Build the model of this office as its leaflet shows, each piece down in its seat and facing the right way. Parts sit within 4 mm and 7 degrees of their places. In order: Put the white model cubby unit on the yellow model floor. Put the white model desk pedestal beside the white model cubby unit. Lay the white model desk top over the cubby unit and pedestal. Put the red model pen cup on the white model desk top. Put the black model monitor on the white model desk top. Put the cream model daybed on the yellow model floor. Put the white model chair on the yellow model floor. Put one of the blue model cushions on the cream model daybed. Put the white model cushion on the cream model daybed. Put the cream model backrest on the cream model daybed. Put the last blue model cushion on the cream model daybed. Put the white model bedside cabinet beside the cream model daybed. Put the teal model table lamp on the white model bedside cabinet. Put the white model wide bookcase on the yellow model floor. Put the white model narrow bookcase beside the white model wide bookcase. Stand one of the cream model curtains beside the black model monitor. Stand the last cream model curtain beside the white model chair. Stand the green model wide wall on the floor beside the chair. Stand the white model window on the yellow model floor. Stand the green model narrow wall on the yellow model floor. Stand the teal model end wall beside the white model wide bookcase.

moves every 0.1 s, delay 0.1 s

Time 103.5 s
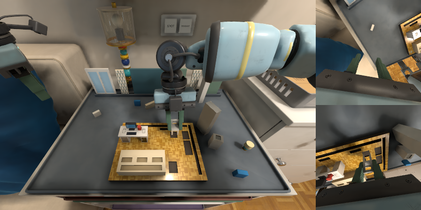C545 R513582302508594467600491500024e580518292 L419551312501600500574500432045e369519256 E500545

R501501500500500500500
hold
hold
hold
R500502500
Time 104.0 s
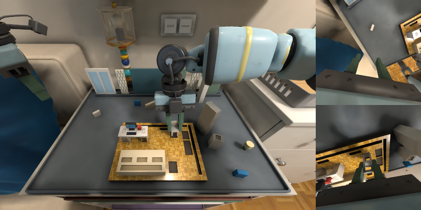C545 R513582302508594467600491500024e581519292 L419551312501600500574500432045e369519256 E500545

R500503500
R500504500
R500504500
R498503498
R497501497
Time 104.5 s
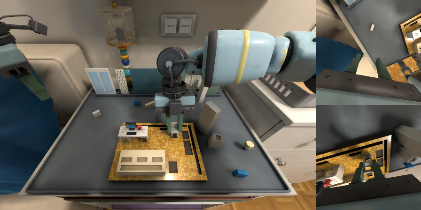C545 R513584302508594467600491500024e580519292 L419551312501600500574500432045e369519256 E500545

R498501498498500502500
R500502500495500505500
R502502502494500506500
R502502502495500505500
R501502501497500503500
